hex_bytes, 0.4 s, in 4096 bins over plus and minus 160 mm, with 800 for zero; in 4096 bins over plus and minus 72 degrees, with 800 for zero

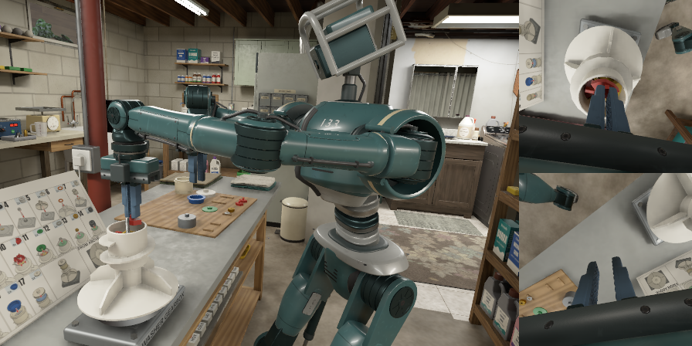R -156 220 868, 0 100 0, -57 0 -82, 20. L -265 259 688, 1 100 0, 97 0 -24, 5. Base. Camera 507, 1 22 97, 100 -5 0

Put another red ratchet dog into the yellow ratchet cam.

800800800800800800D238167FF8F7800800800FFF800800800
